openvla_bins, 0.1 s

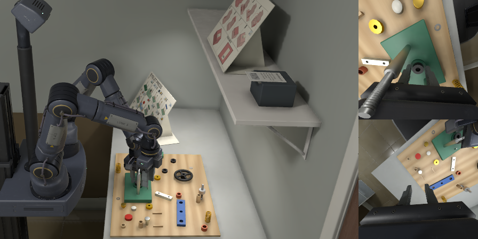R -115 226 1615, -8 88 47, 43 -39 81, 34. L -180 271 1907, -3 84 55, -91 -26 34, 37. Base. Camera 1190, 8 -88 -47

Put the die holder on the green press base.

128 128 128 128 128 128 80 128 128 128 127 128 128 100 128 128 128
